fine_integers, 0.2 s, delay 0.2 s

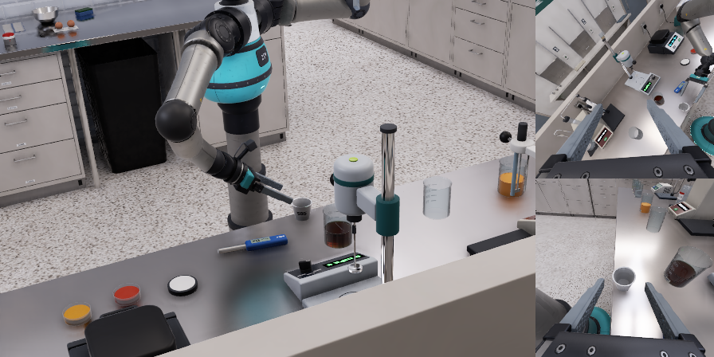R 173 -142 89, 62 52 -59, 64 -77 -1, 74. L 367 65 568, 27 -78 -56, -91 -2 -42, 80. Camera 829 -1704 980, -36 82 -45, 92 38 -7
17320,-14168,8879,-23958,-8621,-12188,7375,36685,6495,56834,16014,-19468,12542,8000

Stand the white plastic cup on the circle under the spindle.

19160,-12484,6337,-23968,-8603,-12183,7375,36680,6501,56830,16017,-19465,12542,8000
